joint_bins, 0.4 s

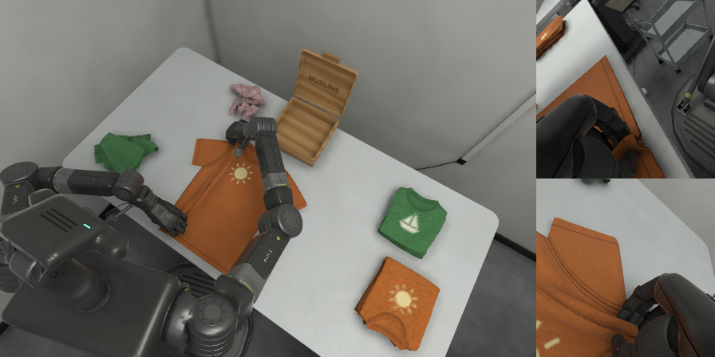R joints 69 15 -52 55 75 -67 -45, 637 -55 14, 1 0 -100, 34 94 0, 17, tips 16 35 122, 21 66 124, 4 69 124, -13 67 122, -27 69 109. L joints 63 47 -79 129 81 -61 -33, 277 59 14, 0 0 -100, 31 95 0, 8, tips 17 -42 119, 21 -63 123, 4 -67 123, -12 -67 122, -28 -70 109. Torso joints 190. Base. Camera 91 -338 1072, 39 12 -91, 28 -96 -1

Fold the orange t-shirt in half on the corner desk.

128 127 128 126 128 129 126 44 127 122 130 128 129 129 128 128 128 128 125 128 128 124 128 127 128 128 127 128 129 127 41 127 137 131 128 126 129 128 128 129 128 131 128 128 131 128 128 128 128 128
